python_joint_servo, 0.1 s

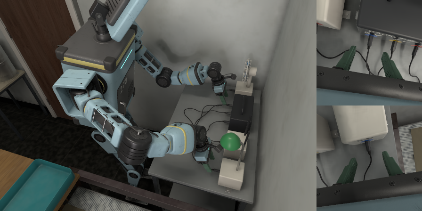R joints 101 40 -120 95 -116 53 -104, 538 -252 885, 35 -4 -93, -12 -99 0, 60. L joints 45 0 -6 80 4 -92 -1, 595 204 886, 37 -5 -93, -13 -99 0, 60. Torso joints 503. Base. Camera 517 -851 1818, -23 69 -68, 97 22 -9
right.servo_j([1.769, 0.700, -2.086, 1.661, -2.028, 0.928, -1.823])
right.gripper.move(0.060)
left.servo_j([0.781, -0.006, -0.108, 1.400, 0.063, -1.601, -0.011])
left.gripper.move(0.060)
torso.move(0.503)
base.move(0.000, 0.000, 0.000)

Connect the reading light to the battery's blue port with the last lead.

right.servo_j([1.827, 0.787, -2.102, 1.906, -2.204, 1.016, -1.631])
left.servo_j([0.660, 0.010, -0.100, 1.681, 0.070, -1.680, -0.006])
